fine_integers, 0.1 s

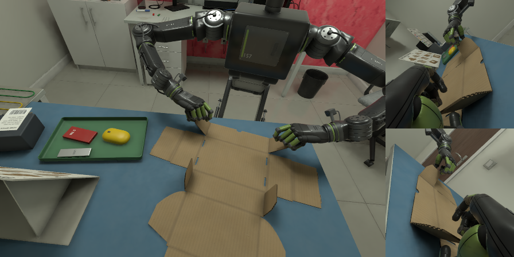R 419 -149 843, 24 45 -86, 16 86 49, 28, tips 16 17 107, 16 77 108, 6 43 74, -10 41 65, -22 39 59. L 428 149 844, 22 -45 -86, -11 87 -48, 23, tips 21 -22 104, 16 -76 107, 6 -43 74, -10 -38 67, -21 -39 60. Base. Camera 932 -33 1367, -66 -19 -73, -32 95 4
41895,-14882,84340,3208,28365,7206,2774,1635,1733,10681,1611,7675,10801,640,4340,7425,-1032,4053,6540,-2162,3944,5882,42795,14912,84355,-2413,28568,-7227,2327,2094,-2164,10444,1612,-7648,10725,613,-4334,7402,-980,-3842,6692,-2112,-3915,6008,0,0,0

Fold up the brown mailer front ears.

41939,-14799,84435,3211,28375,7185,2812,1622,1697,10692,1608,7700,10809,641,4343,7440,-1034,3971,6601,-2151,3960,5924,42706,14819,84450,-2419,28583,-7207,2683,1619,-1727,10582,1604,-7656,10728,615,-4341,7386,-980,-3942,6692,-2159,-3867,6039,-2,4,1
